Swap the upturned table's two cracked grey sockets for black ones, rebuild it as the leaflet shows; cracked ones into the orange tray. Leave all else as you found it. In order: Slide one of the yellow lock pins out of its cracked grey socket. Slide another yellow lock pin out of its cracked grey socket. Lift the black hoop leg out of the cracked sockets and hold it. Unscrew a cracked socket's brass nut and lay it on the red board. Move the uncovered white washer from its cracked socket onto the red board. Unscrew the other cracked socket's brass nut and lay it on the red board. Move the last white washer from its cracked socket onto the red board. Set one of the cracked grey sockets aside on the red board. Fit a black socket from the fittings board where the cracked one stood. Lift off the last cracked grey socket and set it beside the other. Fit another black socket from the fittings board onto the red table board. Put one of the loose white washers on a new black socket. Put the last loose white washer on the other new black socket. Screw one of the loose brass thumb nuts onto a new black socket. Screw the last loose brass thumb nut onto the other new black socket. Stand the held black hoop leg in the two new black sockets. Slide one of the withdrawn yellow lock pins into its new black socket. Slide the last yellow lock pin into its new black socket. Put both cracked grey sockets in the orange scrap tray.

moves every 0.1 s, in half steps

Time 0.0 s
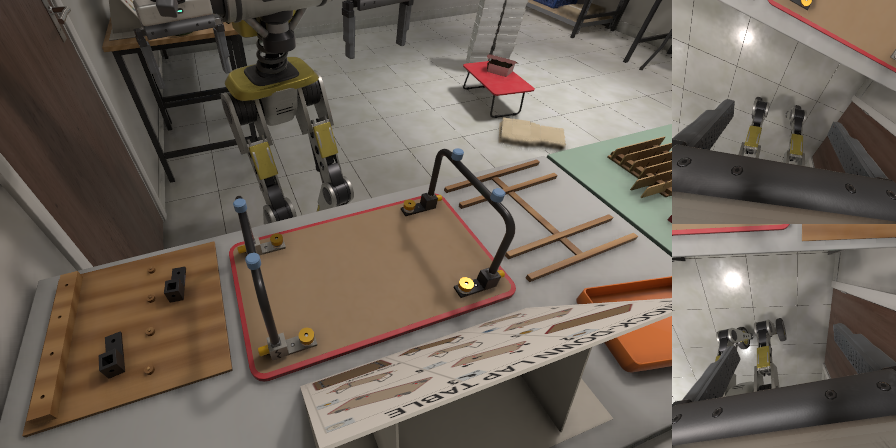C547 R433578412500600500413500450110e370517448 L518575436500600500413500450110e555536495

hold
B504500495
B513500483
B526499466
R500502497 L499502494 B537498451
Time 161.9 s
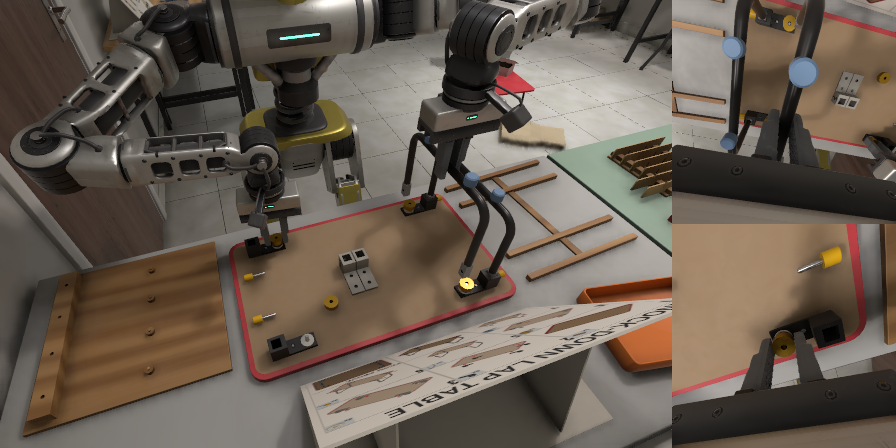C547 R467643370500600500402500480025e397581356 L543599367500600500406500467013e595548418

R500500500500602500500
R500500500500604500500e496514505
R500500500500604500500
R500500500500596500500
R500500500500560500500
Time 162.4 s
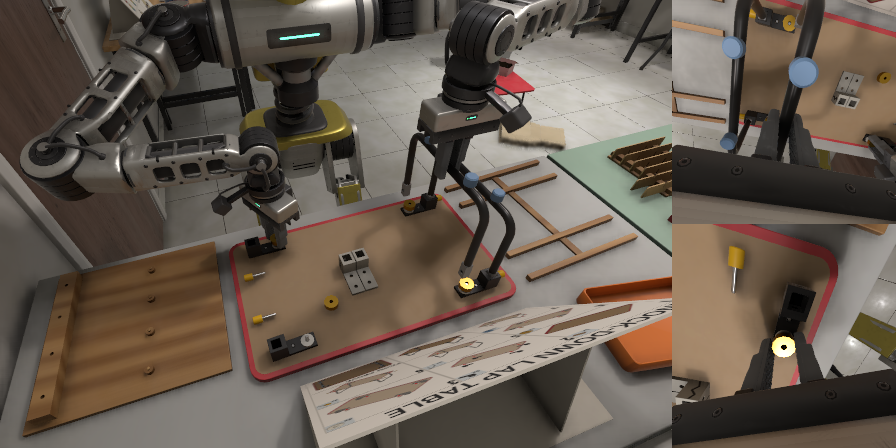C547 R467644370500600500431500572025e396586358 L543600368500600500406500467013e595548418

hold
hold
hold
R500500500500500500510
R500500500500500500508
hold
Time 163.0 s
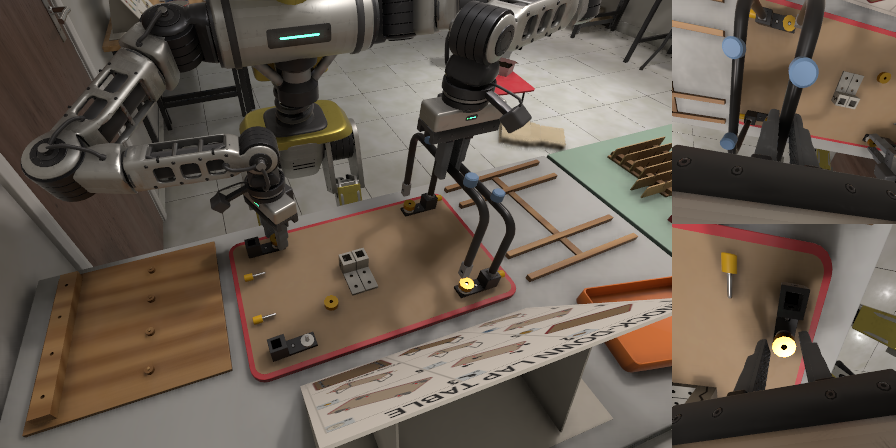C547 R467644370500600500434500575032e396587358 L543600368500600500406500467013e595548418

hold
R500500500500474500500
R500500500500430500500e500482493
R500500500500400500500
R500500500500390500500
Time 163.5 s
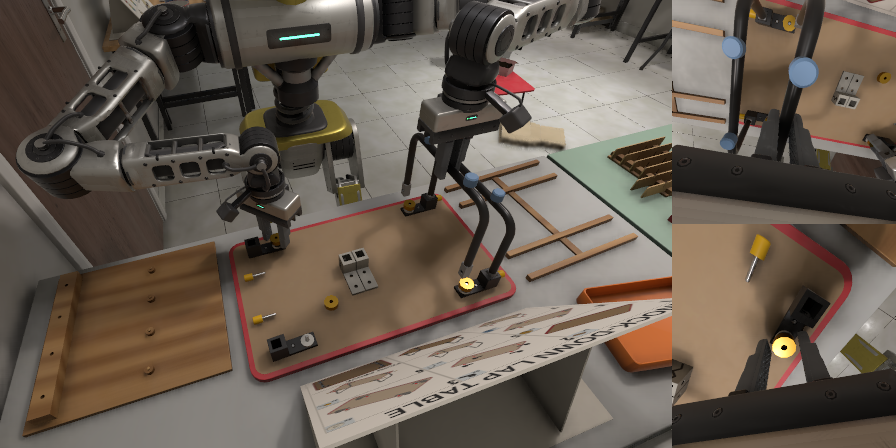C547 R467644370500600500408500539033e396584357 L543600368500600500406500467013e595548418

R500500500500390500500
R500500500500390500500e500478493
R500500500500390500500
R500498500500390500500
R500500500500388500500
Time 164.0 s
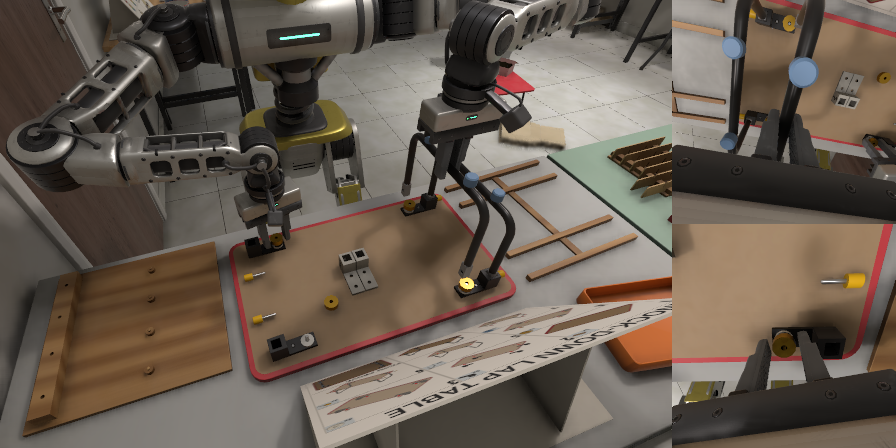C547 R467644370500600500420500440033e397579356 L543599367500600500406500467013e595548418

R500500500500388500500
R500500500500390500500e505478494
R500500500500390500500
R500500500500390500500
R500500500500390500500
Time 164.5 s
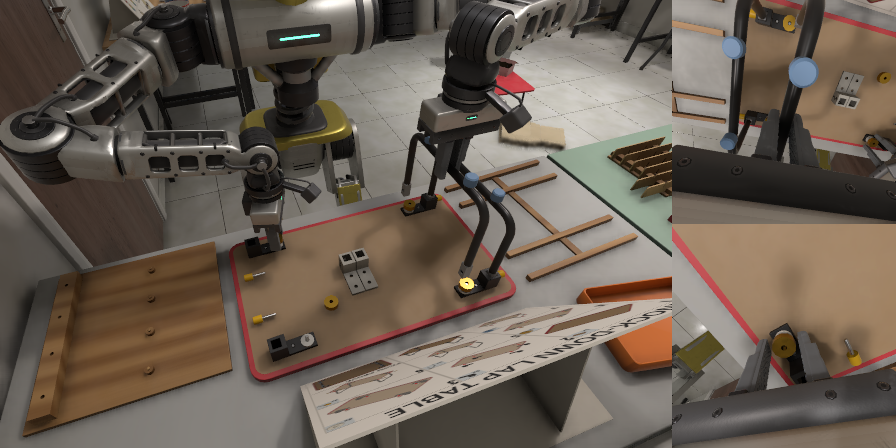C547 R467644370500600500502500400033e398574354 L543600368500600500406500467013e595548418

R500500500500390500500e506478495
R500498500499388502500
R500498500500388500500
R500500500500390500500
R498500499500390500500
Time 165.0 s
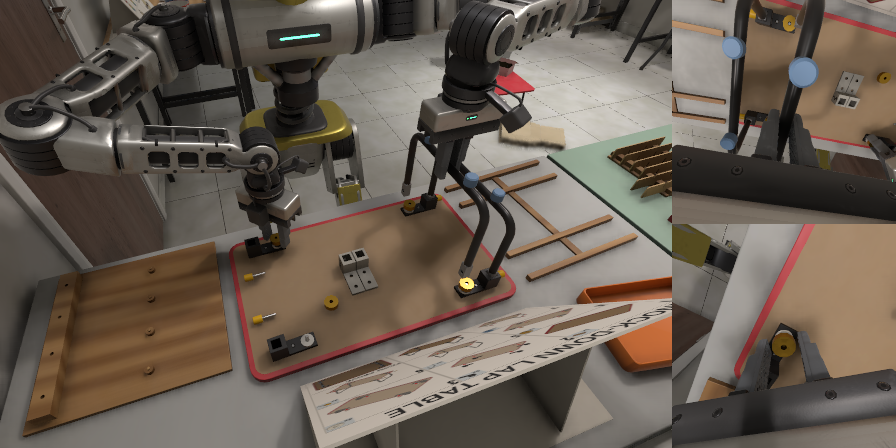C547 R467644370500600500592500461033e399570353 L543599367500600500406500467013e595548418

R500500500500390500500e508478496
R500500500500390500500
R500500500500390500500
R500500500500388500500
R500500500500388500500
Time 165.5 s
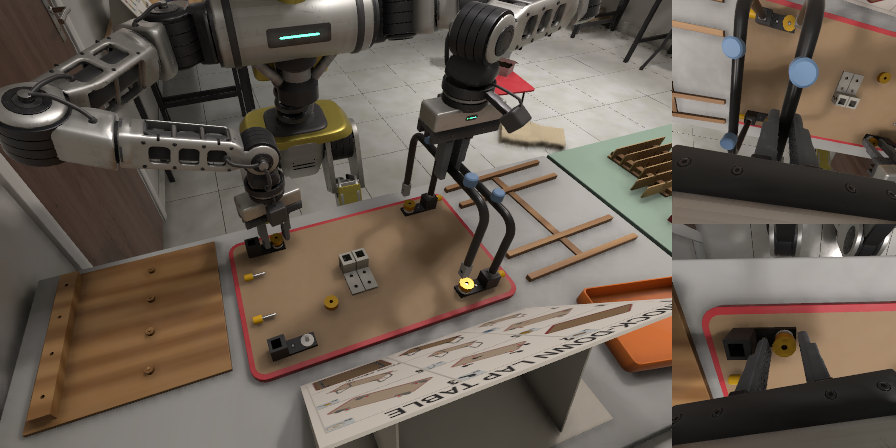C547 R467644370500600500586500552033e401565352 L543600368500600500406500467013e595548418

R500500500500390500500
R500500500500390500500e507480498
R500500500500414500500
R500500500500458500500
hold
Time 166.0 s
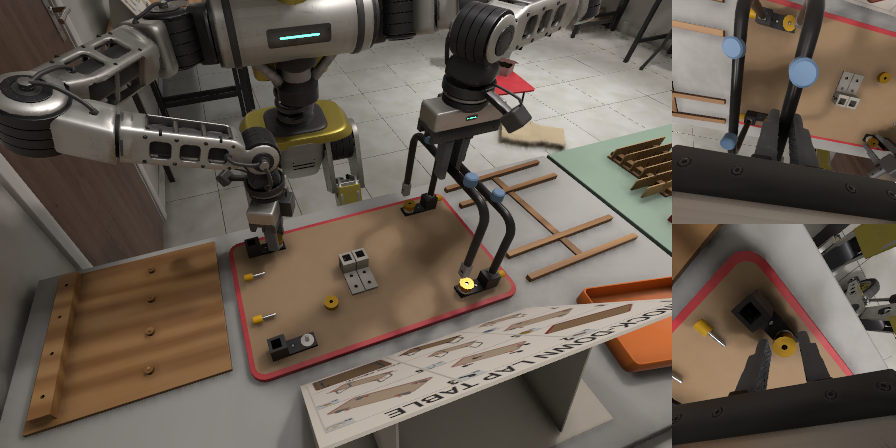C547 R467644370500600500511500599033e403561352 L543600368500600500406500467013e595548418

hold
R500500500500502500467
hold
hold
hold
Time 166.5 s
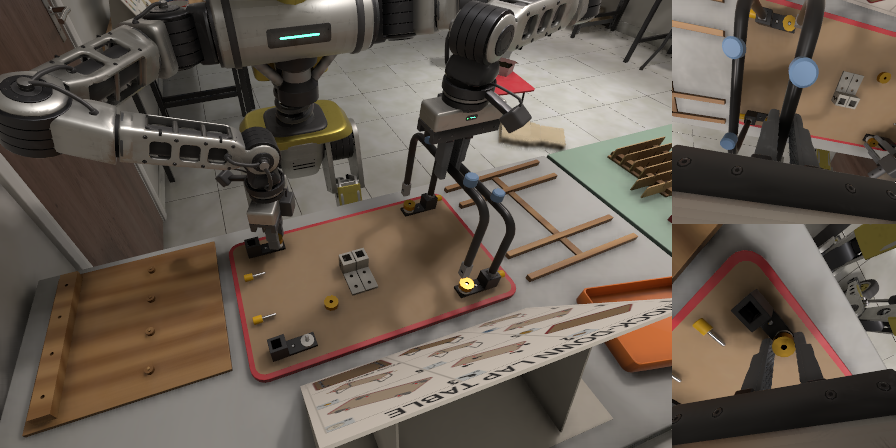C547 R467644370500600500511500599024e403562352 L543599368500600500406500467013e595548418

R500500500500506500500
R500500500500542500500
R500500500500582500500
R500500500500600500500
R500500500500602500500e494508501
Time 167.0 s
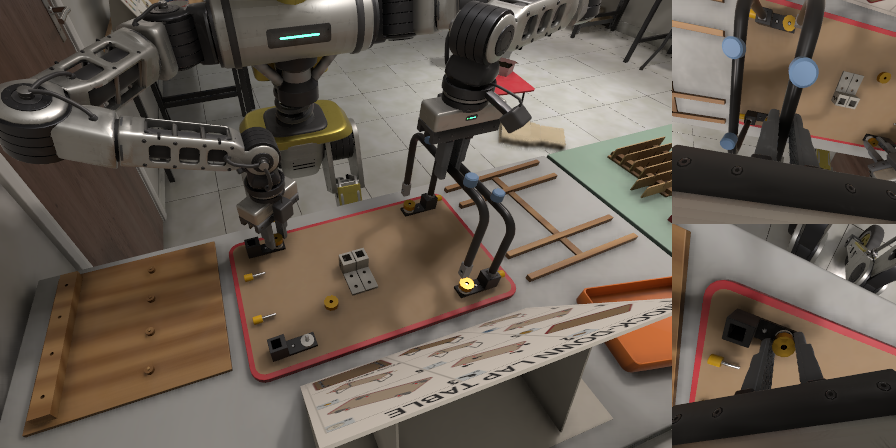C547 R467644370500600500558500581024e401564352 L543599367500600500406500467013e595548418

R500500500500602500500
R500500500500604500500
R500500500500604500500
R500500500500602500500
R500500500500602500500
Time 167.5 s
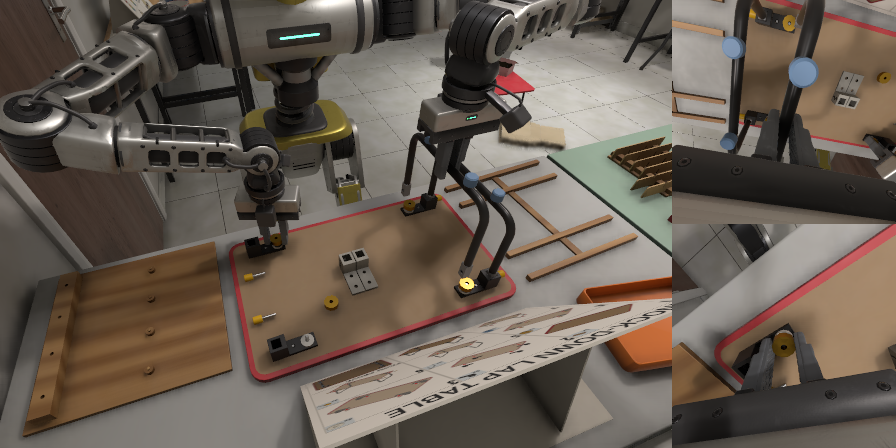C547 R467644370500600500599500488024e400568353 L543599367500600500406500467013e595548418

R500500500500604500500
R500500500500604500500e496510502
R500500500500602500500
R502500501500602500500
R502500501500602500500
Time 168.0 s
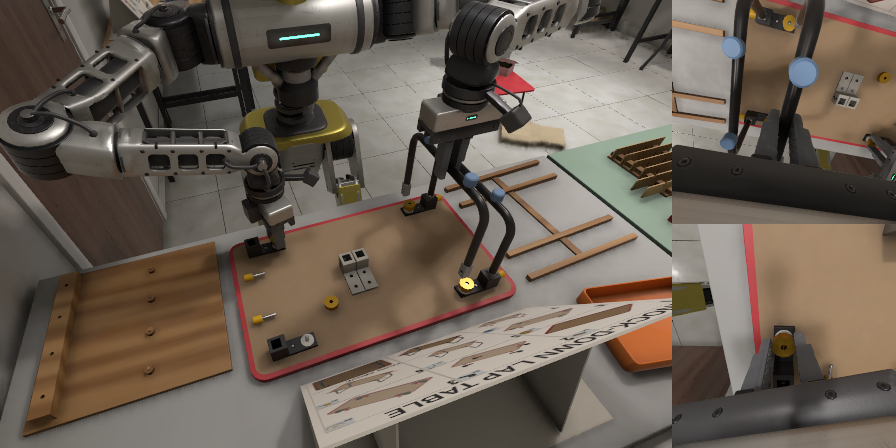C547 R467644370500600500555500416024e398572354 L543600368500600500406500467013e595548418

R500500500500602500500
R500500500500604500500e498512503
R500500500500604500500
R500500500500602500500
R500500500500602500500
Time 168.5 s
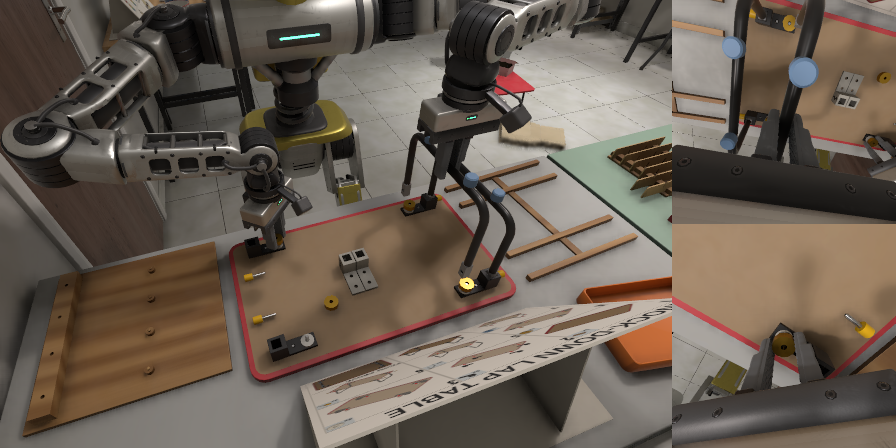C547 R467644370500600500453500412024e397577355 L543599367500600500406500467013e595548418

R500500500500604500500
R500500500500604500500e498512503
R500500500500602500500
R500500500500602500500
R500500500500602500500
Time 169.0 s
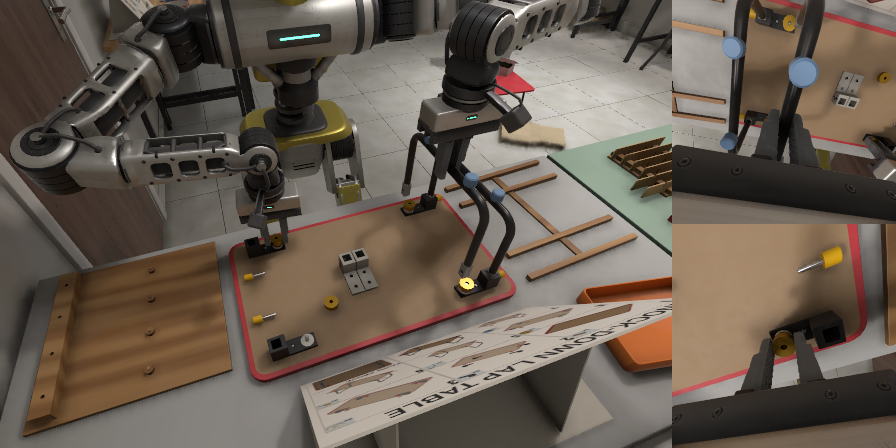C547 R467644370500600500401500489024e396581356 L543599367500600500406500467013e595548418

R500500500500602500500e498516506
R500500500500604500500
R500500500500604500500
R500500500500596500500e499512504
R500500500500560500500
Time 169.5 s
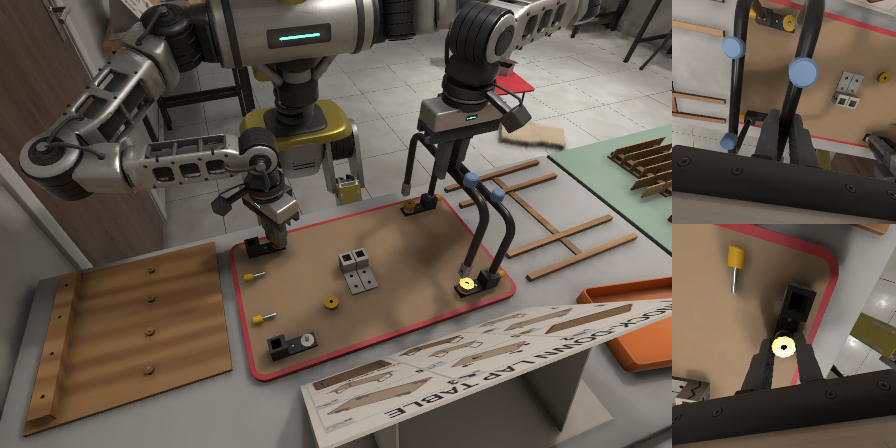C547 R467644370500600500431500572024e396586358 L543599368500600500406500467013e595548418

hold
hold
hold
R500500500500500500510
R500500500500500500509
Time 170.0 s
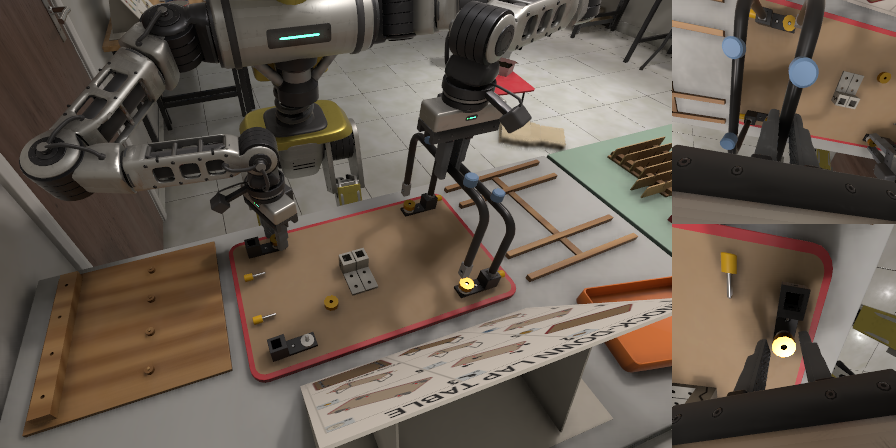C547 R467644370500600500434500575034e396586358 L543600368500600500406500467013e595548418

hold
hold
R500500500500474500500
R500500500500430500500
R500500500500400500500
R500500503500392500500
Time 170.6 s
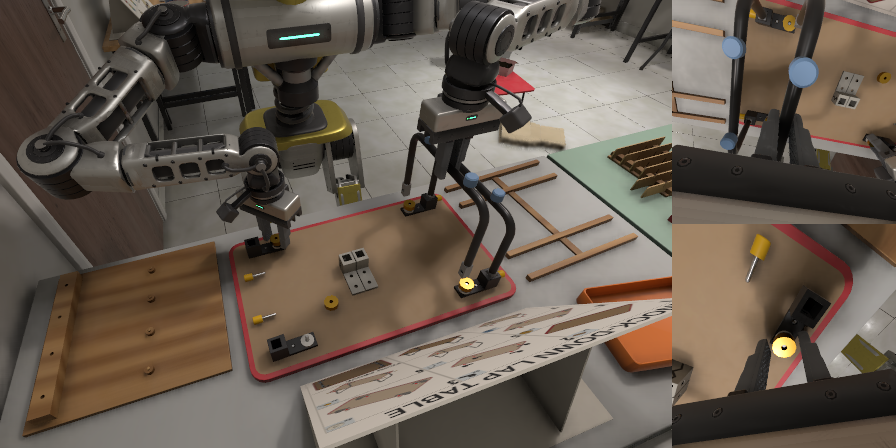C547 R467644370500600500408500539033e396584357 L543600368500600500406500467013e595548418

R500500500500390500500e504474491
R500500500500388500500
R500498500500388500500
R499500502502390501500
R500500500500390500500
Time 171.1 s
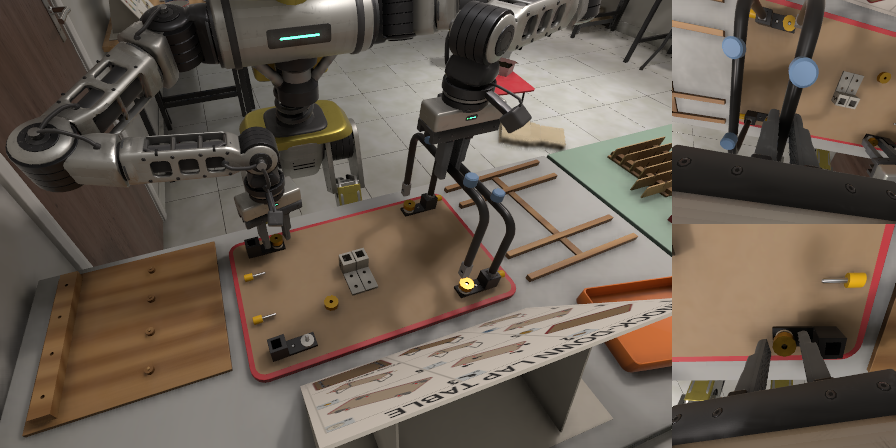C547 R467644370500600500420500439033e397579356 L543599368500600500406500467013e595548418

R500500500500390500500e505478494
R500500500500390500500
R500500500500390500500
R500500500500390500500
R500500500500388500500
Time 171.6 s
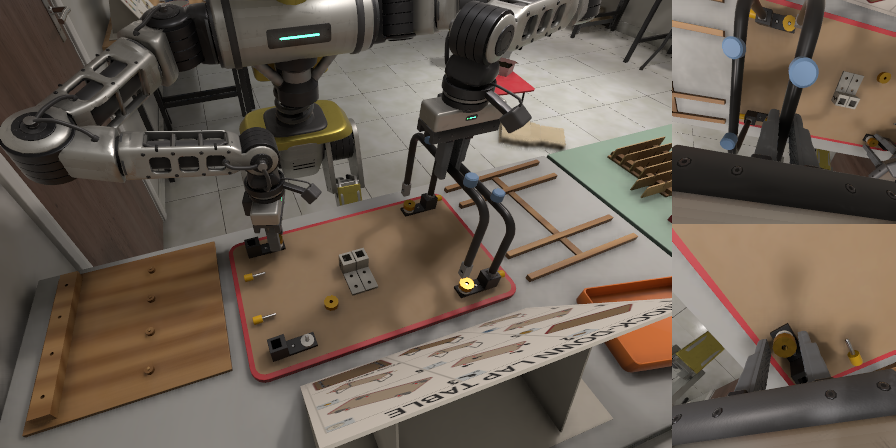C547 R467644370500600500512500401033e398574354 L543599367500600500406500467013e595548418

R500500500500388500500e506478495
R500500500500390500500
R500498500500390500500
R500500500500390500500
R500500500500390500500
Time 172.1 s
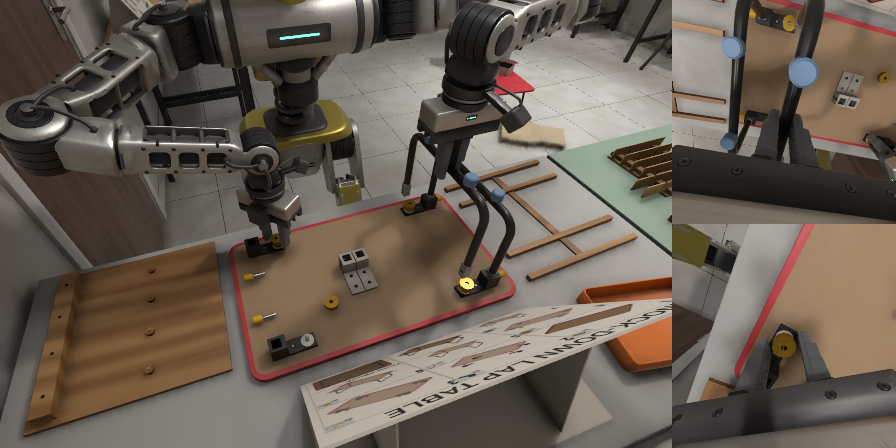C547 R467644370500600500592500461033e399570353 L543600368500600500406500467013e595548418

R500500500500388500500e504478495
R500500500500388500500
R500500500500390500500
R500500500500390500500
R500500500501390498500e507482498
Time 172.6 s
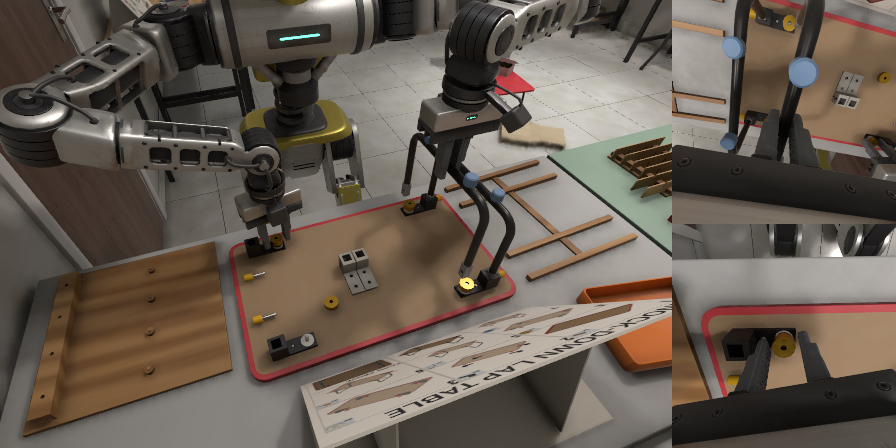C547 R467644370500600500580500561033e401565352 L543599368500600500406500467013e595548418

R500500500501390498500
R498498499500390500500
R500500500500414500500
R500500500500458500500
R500500500
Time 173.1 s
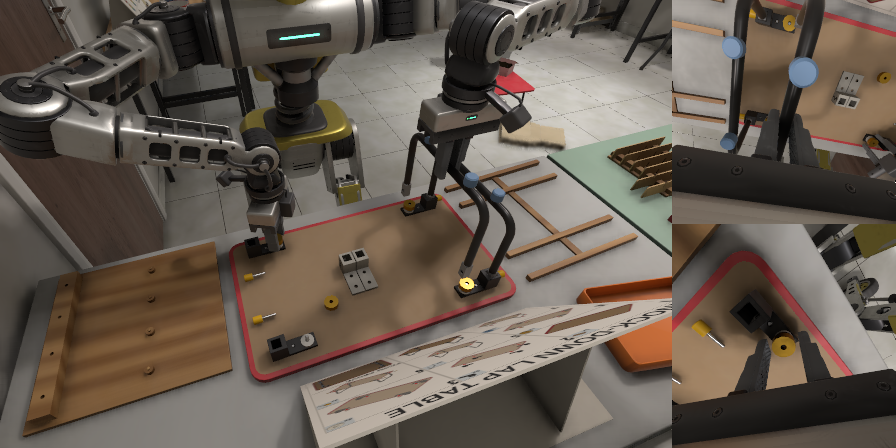C547 R467644370500600500511500599033e402562352 L543600368500600500406500467013e595548418

hold
hold
R500500500500500500467
hold
hold
hold
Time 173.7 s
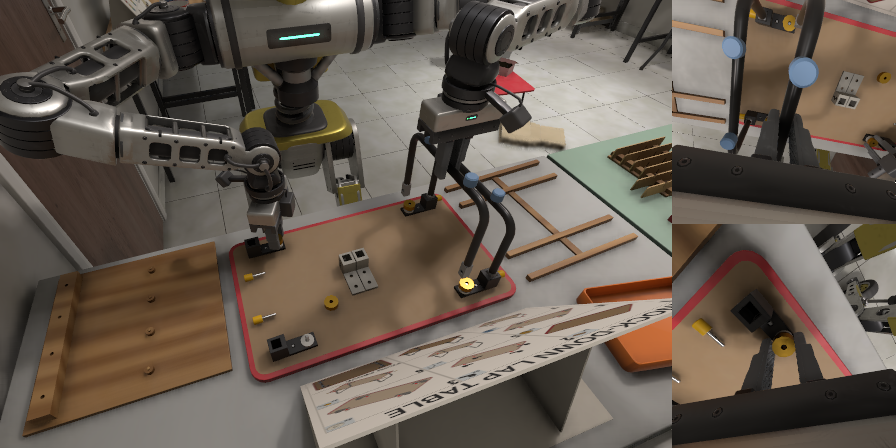C547 R467644370500600500511500599024e402562352 L543600368500600500406500467013e595548418

R500500500500524500500
R500500500500564500500
R500500500500592500500e494508501
R500500500500602500500
R500500500500604500500
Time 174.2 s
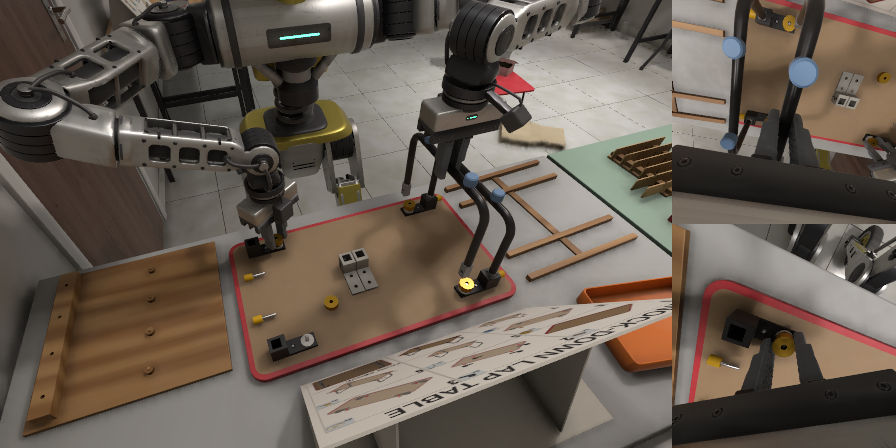C547 R467644370500600500566500575024e401564352 L543599367500600500406500467013e595548418

R500500500500604500500
R500500500500602500500
R500500500500602500500e496510502
R500500500500602500500
R500500500500604500500
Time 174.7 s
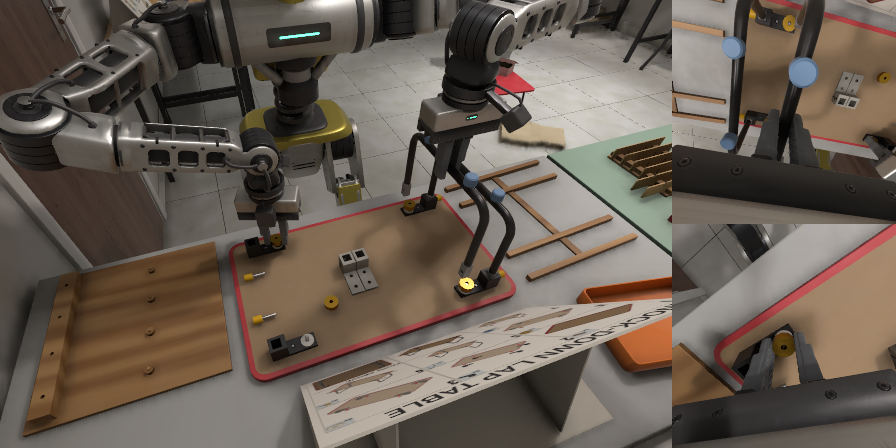C547 R467644370500600500599500488024e400568353 L543599367500600500406500467013e595548418

R500500500500604500500
R500500500500602500500
R500500500500602500500e500514503
R500500500500602500500
R500500500500602500500
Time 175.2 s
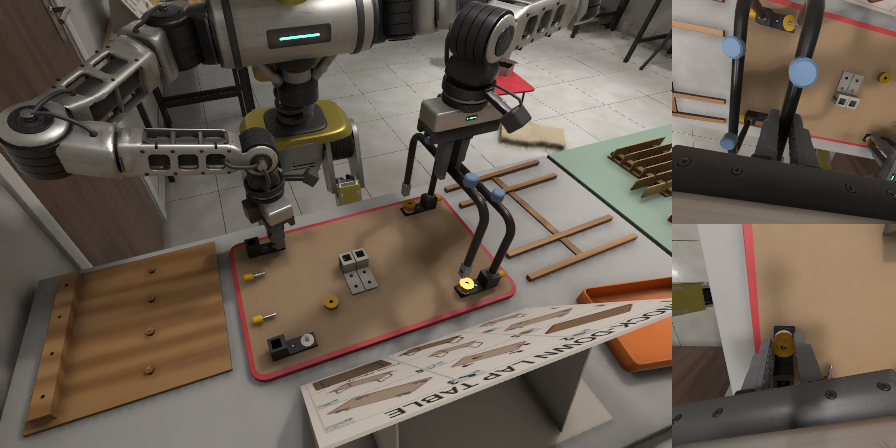C547 R467644370500600500546500411024e398573354 L543600368500600500406500467013e595548418

R500500500500604500500
R500500500500604500500e500512503
R500500500500602500500
R500500500500602500500
R500500500500604500500
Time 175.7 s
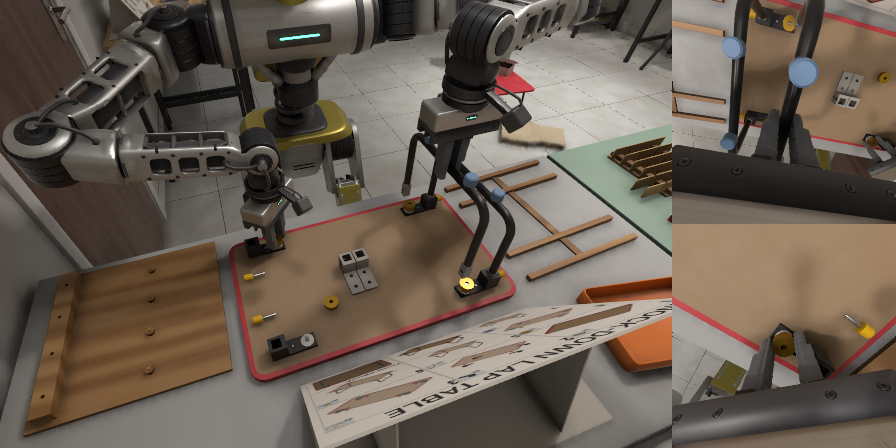C547 R467644370500600500462500408024e397577355 L543600368500600500406500467013e595548418

R500500500500604500500e496516505
R500500500500602500500
R500500500500602500500
R500500500500604500500e498510503
R500500500500604500500
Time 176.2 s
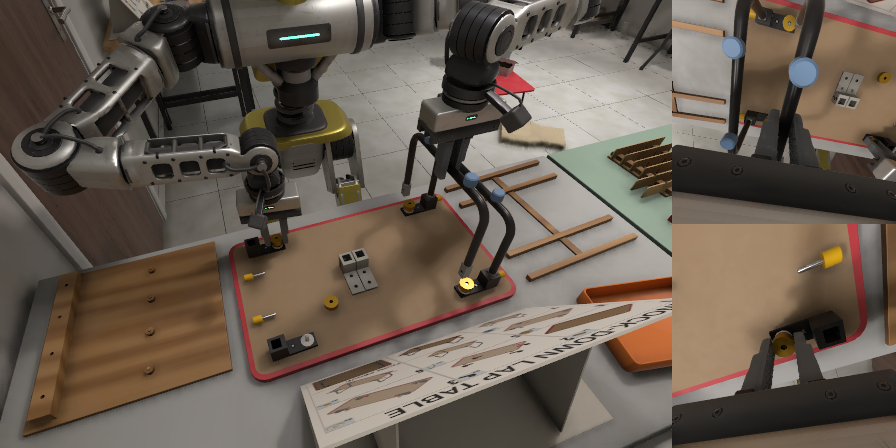C547 R467644370500600500401500490024e397582356 L543599368500600500406500467013e595548418

R500500500500602500500
R500500500500602500500
R500500500500602500500
R500500500500580500500
R500500500500538500500
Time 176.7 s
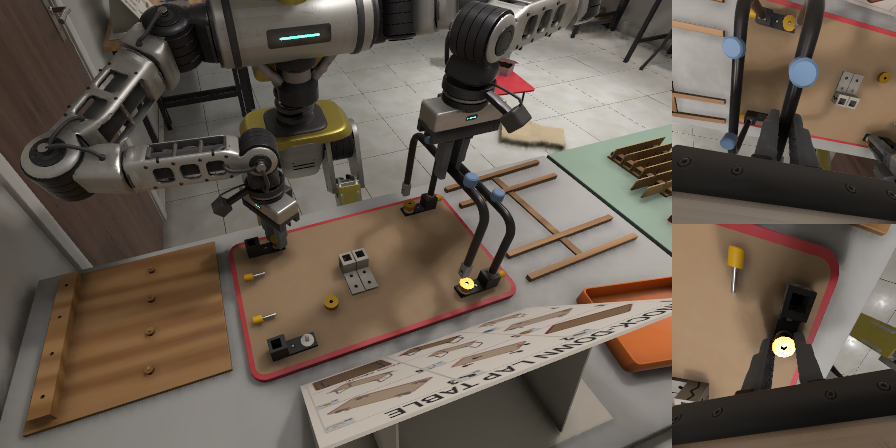C547 R467644370500600500430500572024e396587358 L543599368500600500406500467013e595548418

hold
hold
R500500500500500500510
R500500500500500500509
hold
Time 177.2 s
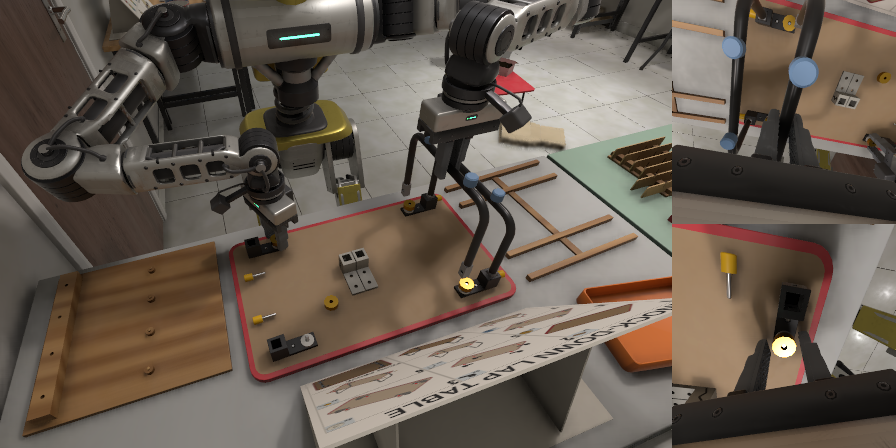C547 R467644370500600500433500575033e396587358 L543600367500600500406500467013e595548418

hold
R500500500500492500500
R500500500500454500500e502486494
R500500500500412500500
R500498500500392500500
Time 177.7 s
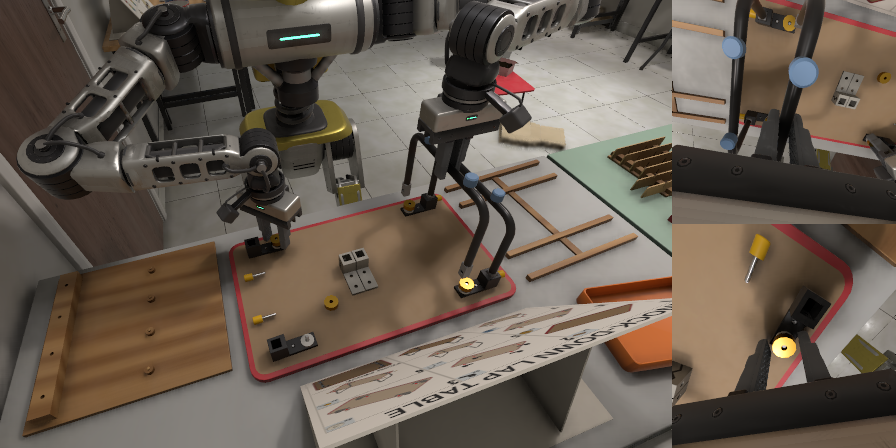C547 R467644370500600500408500539033e396585357 L543600368500600500406500467013e595548418

R500500500500390500500
R500500500500390500500e503478492
R500500500501390498500
R500500500500390500500
R500500500500390500500e505480494
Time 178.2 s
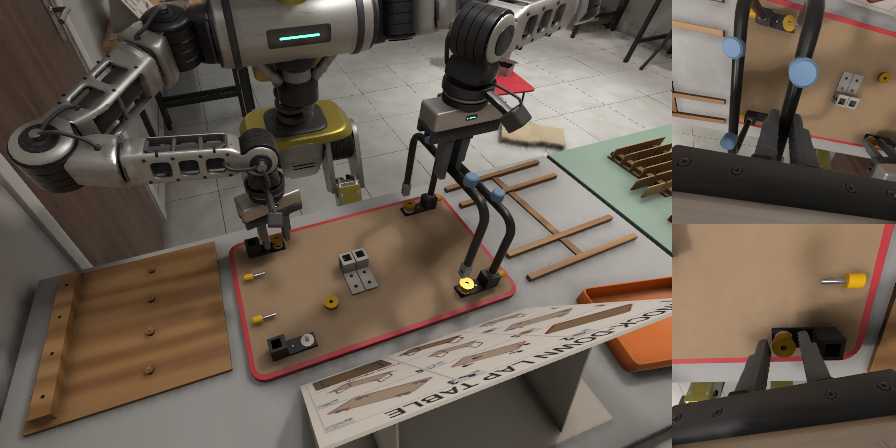C547 R467644370500600500414500448033e397580356 L543599367500600500406500467013e595548418

R500498500500388500500
R500500500500388500500
R500500500500390500500
R500500500500390500500e506480495
R500500500500390500500
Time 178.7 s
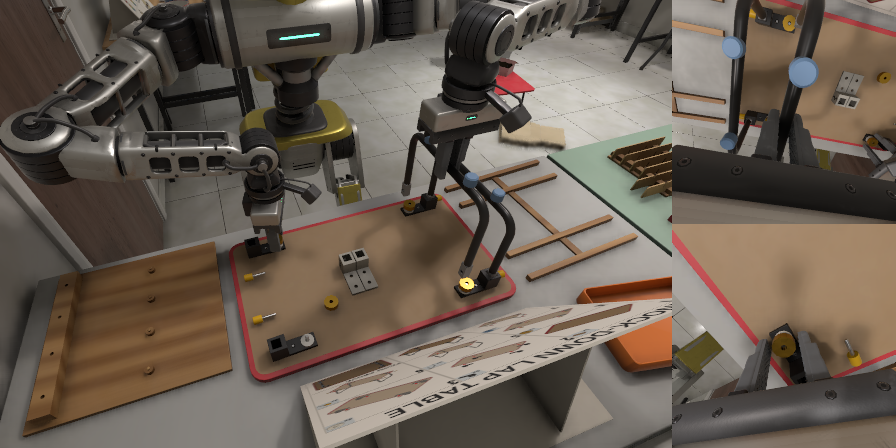C547 R467644370500600500513500401033e398575354 L543599368500600500406500467013e595548418

R500500500500390500500
R500500500500390500500
R500500500500388500500e506478495
R500500500500388500500
R500500500500390500500
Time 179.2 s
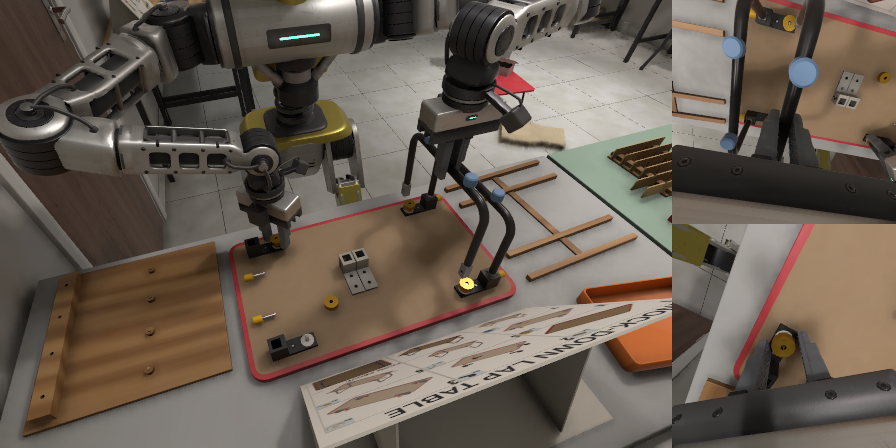C547 R467644370500600500592500462033e399570353 L543600368500600500406500467013e595548418

R499500502500390500500
R500498500500390500500
R500500500500390500500e508478496
R500500500500390500500
R500500500500388500500
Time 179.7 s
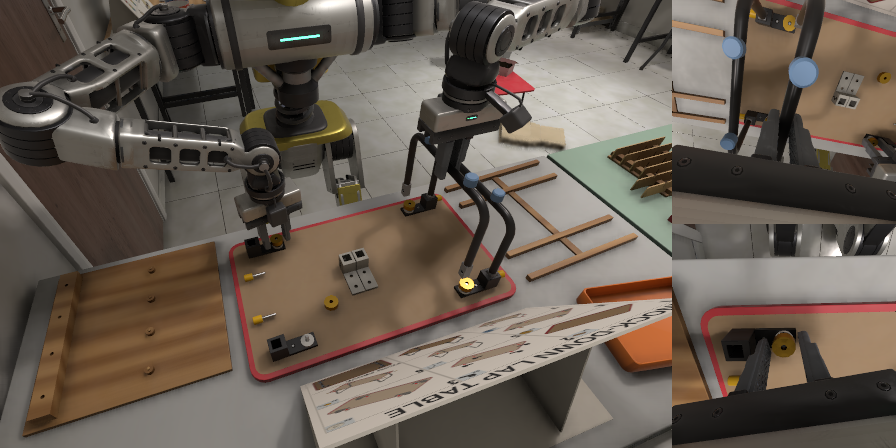C547 R467644370500600500586500552033e401565352 L543600368500600500406500467013e595548418

R500500500500388500500
R500500500500390500500
R500500500500398500500e507480498
R500500500500436500500
hold
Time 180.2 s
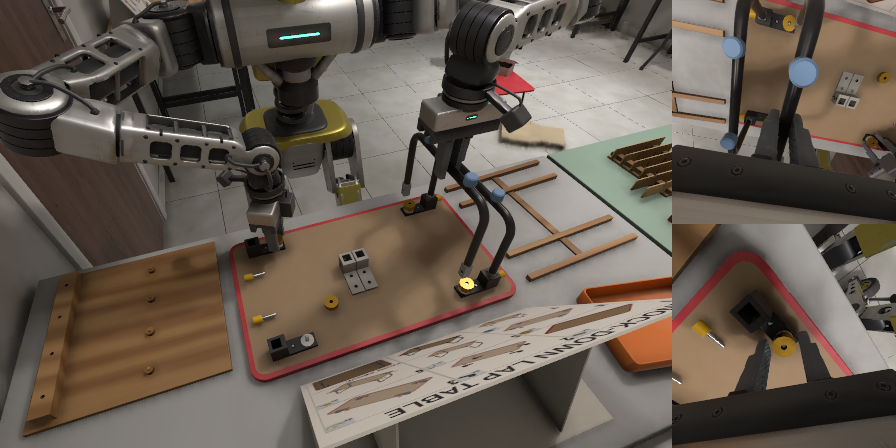C547 R467644370500600500512500599033e403561352 L543599367500600500405500467013e595548418

R500500500501496498500
hold
hold
R500500500500502500467
hold
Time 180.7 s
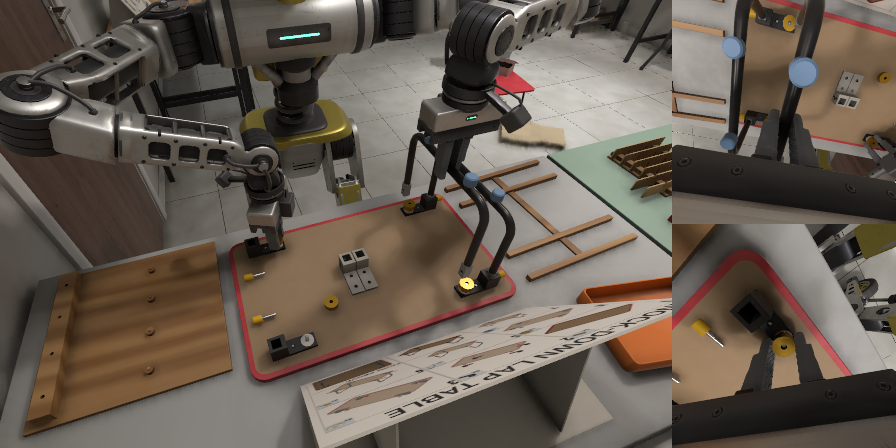C547 R467644370501600500511500599024e402561352 L543600368500600500406500467013e595548418

hold
hold
R500500500499506502500
R500500500499544502500
R500500500500584500500
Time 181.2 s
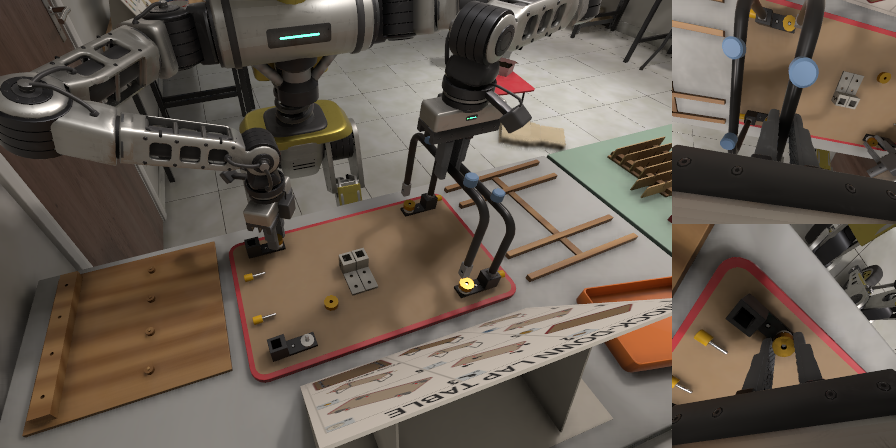C547 R467644370500600500525500597023e403562352 L543600367500600500406500467013e595548418

R500500500500602500500
R500500500500606500500
R500500500500606500500e492510501
R500500500500606500500
R500500500500606500500
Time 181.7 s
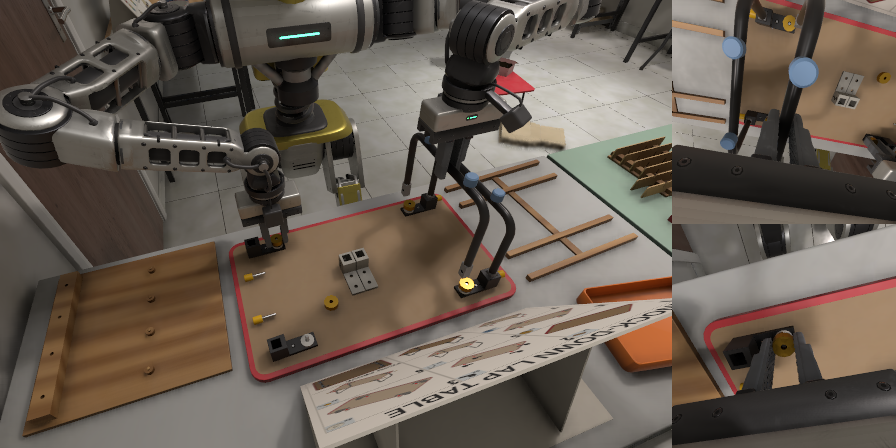C547 R467644370500600500597500523023e401566353 L543599367500600500406500467013e595548418

R500500500500606500500
R500500500500606500500
R500500500500606500500e496512502
R500500500500606500500
R500500500500606500500
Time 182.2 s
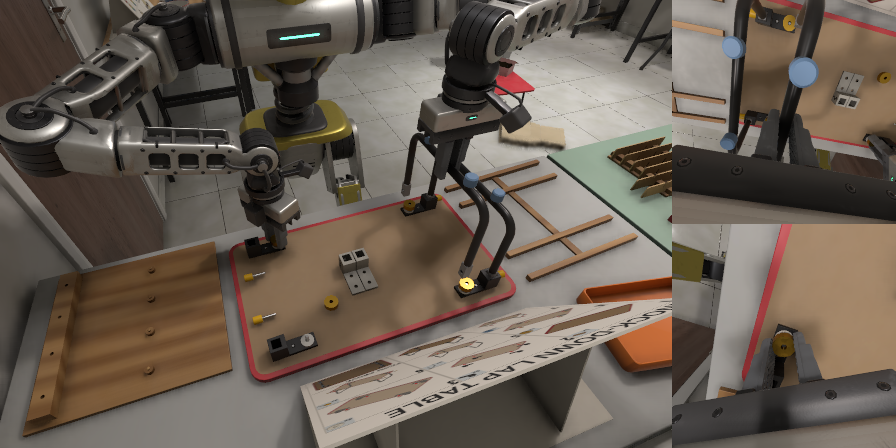C547 R467644370500600500572500430023e399571354 L543600368500600500406500467013e595548418

R500500500500606500500
R500500500500606500500e498514503
R500500500500606500500
R500500500500606500500
R500500500500606500500
